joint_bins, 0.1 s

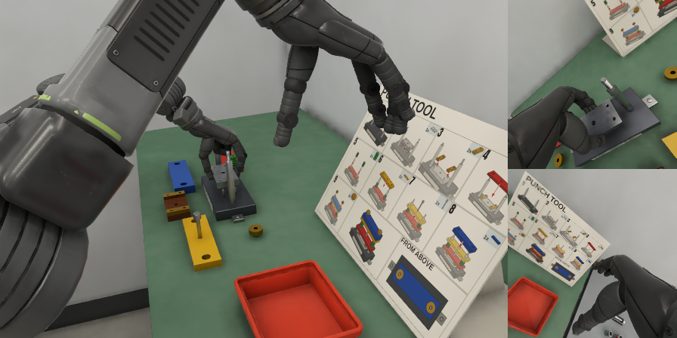R joints 130 31 -74 58 -101 97 -155, 615 -248 327, 0 0 -100, 100 0 0, 96, tips 15 -12 123, 21 106 124, 4 106 125, -13 107 122, -28 104 102. L joints 121 56 -102 101 76 -67 49, 580 268 69, 0 0 -100, -100 1 0, 43, tips 15 -17 125, 24 -75 125, 7 -75 126, -10 -42 56, -22 -42 51. Torso joints 184. Base. Camera 420 -660 483, 22 89 -40, 96 -27 -7

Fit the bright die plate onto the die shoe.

128 128 128 128 128 128 128 255 128 128 128 128 128 128 128 128 128 128 128 128 128 128 128 126 127 128 127 127 129 128 77 128 128 128 128 128 128 128 128 128 128 128 128 128 128 128 128 128 128 128
